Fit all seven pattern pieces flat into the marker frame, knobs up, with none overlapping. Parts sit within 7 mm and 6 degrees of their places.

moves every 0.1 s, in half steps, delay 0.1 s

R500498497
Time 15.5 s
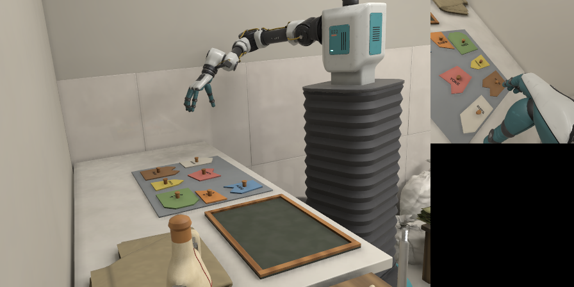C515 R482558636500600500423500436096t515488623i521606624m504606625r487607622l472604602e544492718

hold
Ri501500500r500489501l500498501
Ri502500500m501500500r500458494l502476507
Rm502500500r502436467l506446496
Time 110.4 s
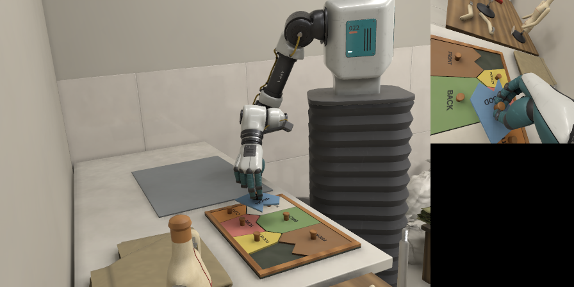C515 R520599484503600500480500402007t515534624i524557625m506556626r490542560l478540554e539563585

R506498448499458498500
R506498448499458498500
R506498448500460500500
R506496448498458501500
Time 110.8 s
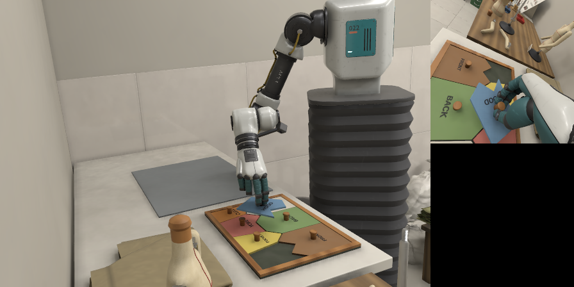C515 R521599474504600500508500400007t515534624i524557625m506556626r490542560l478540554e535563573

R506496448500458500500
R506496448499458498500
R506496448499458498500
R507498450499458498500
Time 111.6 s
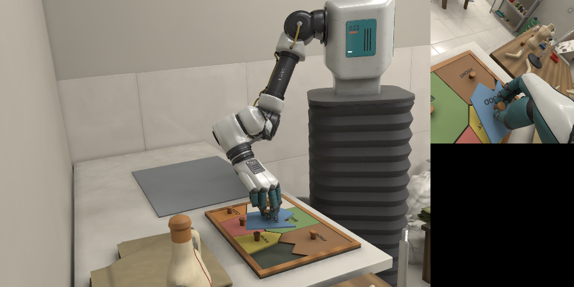C515 R523599453504600502561499421007t515534624i524557625m506556626r490542560l478540554e535561542

R505500451500458500500
R505506451500458500500
R505516454500462500500
R507524460500466500500
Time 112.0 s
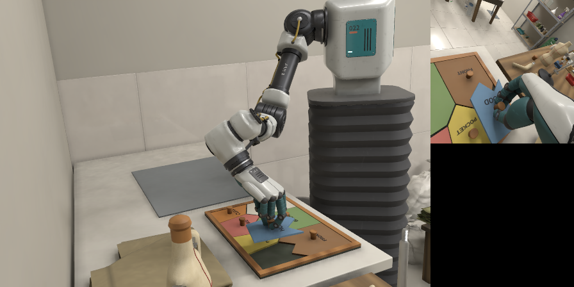C515 R523601443504600504581499441007t515535624i524557625m506556626r490542560l478540554e537553523

R505534474500476500500
R504538485498486501500
R504534495498494501500
R503522500
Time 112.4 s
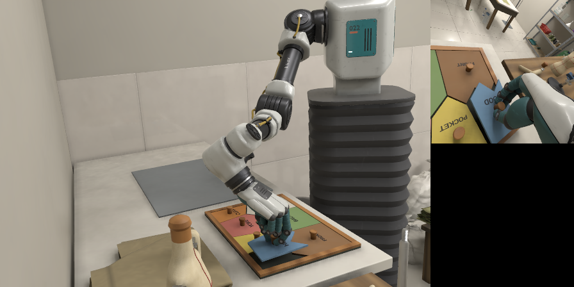C515 R524609439504600504587499451007t515535624i524557625m506556626r490542560l478540554e539546513

R502508503
R502502503500500500500
hold
R501496502
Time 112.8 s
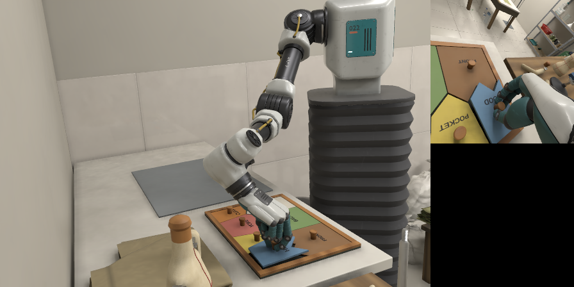C515 R524610439504600504587499451007t515535624i524557625m506556626r490542560l478540554e539546512

hold
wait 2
R501494504
R502494506
hold
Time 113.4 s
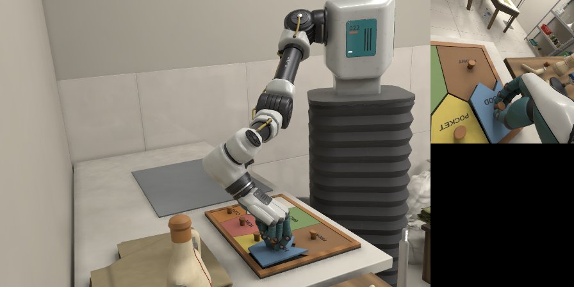C515 R524610439504600504587499451007t515535624i524557625m506556626r490542560l478540554e539546513

hold
hold
R503496500497498502500
R506496501494498502500
R506498501494498502500
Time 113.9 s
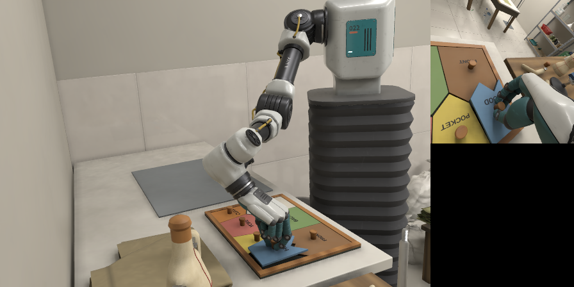C515 R524610439503600503588499452007t515535624i524557625m506556626r490542560l478540554e539547514

R504500502
R501504502
R502508503
R503506500
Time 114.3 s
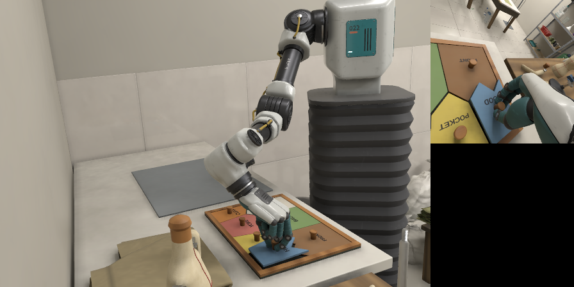C515 R524611439502600501588498452007t515535624i524557625m506556626r490542560l478540554e539547514

R503504500
R500500497
R498498494498500501500
R499500496494500502500
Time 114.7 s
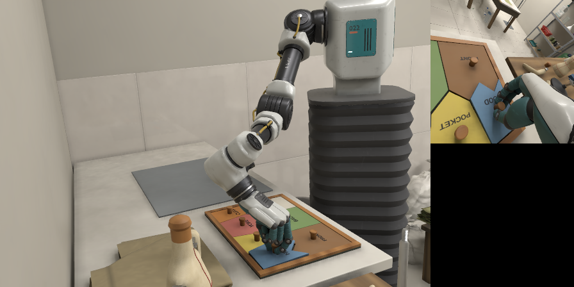C515 R524613439503600501588498452007t515535624i524557625m506556626r490542560l478540554e539546513

R501504502491500502500
R504504505490500503500t499504499m500498500
R502502503492500503500
Rl500500501
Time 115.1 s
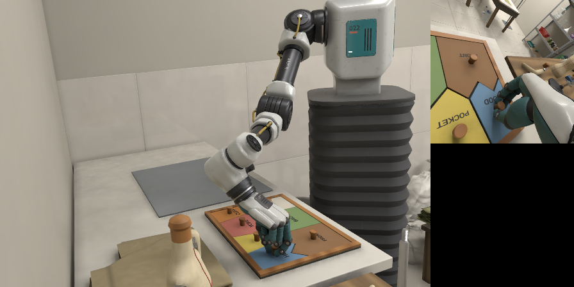C515 R524614439501600495588497453007t516535625i524558625m506555626r490542560l478540554e540549516

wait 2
Rt500502500i500499500m500499500
Rt500501500i500501500m500501500l500500499
Rt500498500i500502500m500502500
Rt500496500i500504500m500505500
Rt500489500i500511500m500514500r500499502l500500501
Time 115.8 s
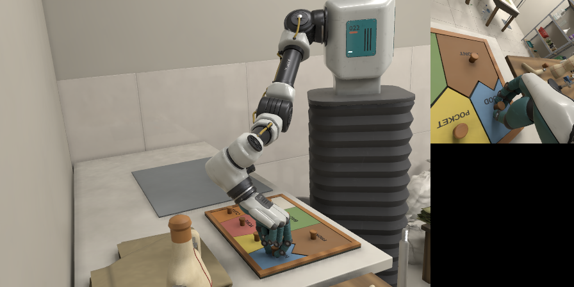C515 R524614439501600495588497453010t516533625i524560625m507557626r490542560l478540554e540549516

Rt500485499i500512500m500515499r500498503
Rt500486499i499508500m500510499r500499505l500500502
Rt499492499r500499503
Rt500501500r500500502l500500502
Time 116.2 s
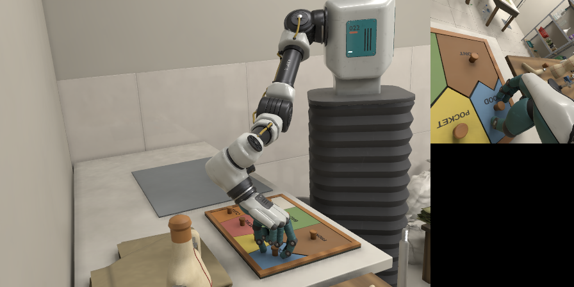C515 R524614439501600495588497453038t515518624i524571625m507571625r490540564l478540556e540549516

Rt500504500r500500502
Rt500505501l501500502
R502492503l501499503
R502482503
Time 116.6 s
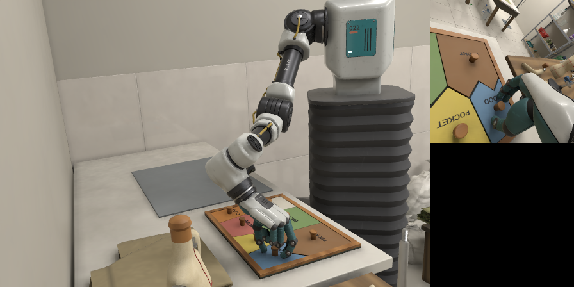C515 R524614439501600495588497453033t515522625i523571625m507571625r490540566l478540558e540549516

R501470502l500499501
R503444500
R502410503
R507384512
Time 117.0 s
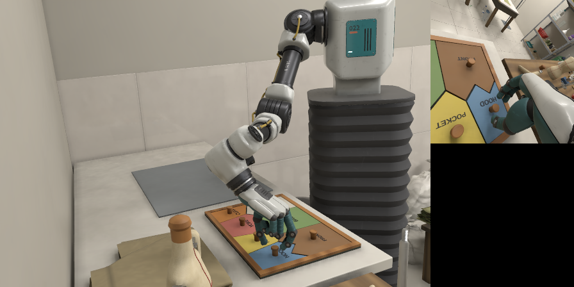C515 R524604439500600495588497453033t515523625i523571625m507571625r490540566l478539559e539551519

R511376524
R517394540504500499500
R522422556507500500500
R528456569507500500500
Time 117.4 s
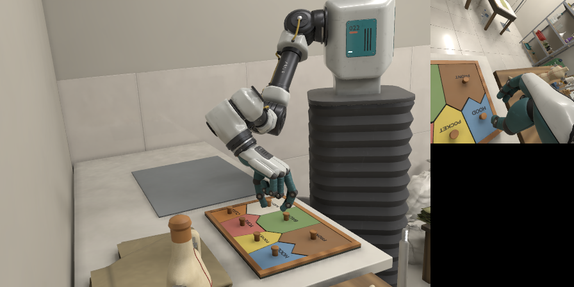C515 R526584446500600496588498453033t515523625i523571625m507571625r490540566l478539559e535553526

R532482576506500498500
R529494568504500499500
R522498549
R513498528
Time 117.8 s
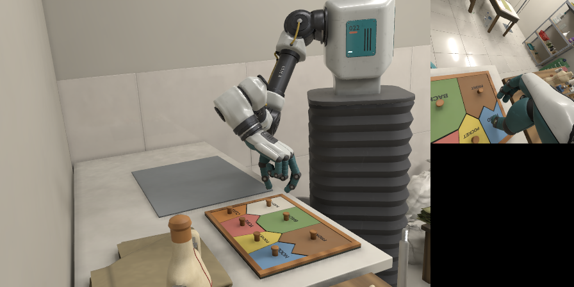C515 R531582459500600499588500452033t515523625i523571625m507571625r490540566l478539559e533558538

R506498511502500499500
R502498503
R502496499
hold
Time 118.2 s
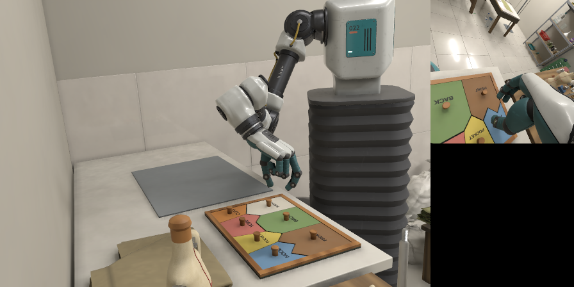C515 R532582460500600499588499452033t515523625i523571625m507571625r490540566l478539559e533559540

hold
hold
R503498500
hold
